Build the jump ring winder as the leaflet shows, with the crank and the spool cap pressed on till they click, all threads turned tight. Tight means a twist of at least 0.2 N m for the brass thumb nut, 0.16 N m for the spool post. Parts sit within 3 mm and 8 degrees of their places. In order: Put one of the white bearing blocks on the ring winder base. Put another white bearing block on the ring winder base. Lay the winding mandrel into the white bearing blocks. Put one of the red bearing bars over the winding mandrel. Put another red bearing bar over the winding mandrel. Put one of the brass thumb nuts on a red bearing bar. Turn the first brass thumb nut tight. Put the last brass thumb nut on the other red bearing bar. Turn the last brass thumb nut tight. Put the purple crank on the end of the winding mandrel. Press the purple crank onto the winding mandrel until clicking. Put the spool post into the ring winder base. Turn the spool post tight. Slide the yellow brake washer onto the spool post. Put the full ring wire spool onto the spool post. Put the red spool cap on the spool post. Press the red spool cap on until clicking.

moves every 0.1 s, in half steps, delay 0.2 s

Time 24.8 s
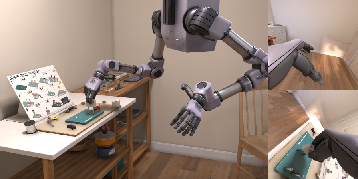C513 R430623706470595508469499405014t515533624i522562625m505562625r488542556l472539551e525586752 L536609560430569481490518598096t515512623i526395624m505394625r484394622l460398603e642559614

hold
hold
hold
hold
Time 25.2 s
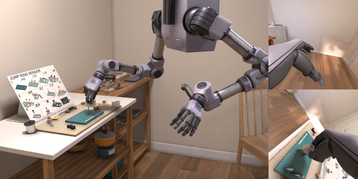C513 R430623706470595509469499405015t515532624i522562625m505562625r488542556l472539551e525586752 L536609560430569481490518598096t515512623i526395624m505394625r484394622l460398603e642559614

R502498501
R502500501
hold
R501502503
R498500503
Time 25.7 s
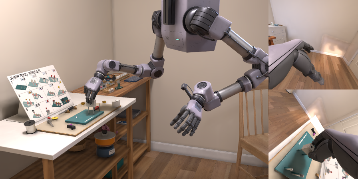C513 R430623706470595509469499405015t515532624i522562625m505562625r488542556l472539551e525586752 L536609560430569481490517598096t515512623i526395624m505394625r484394622l460398603e642559614

hold
R497502501
R498502499
R499502497
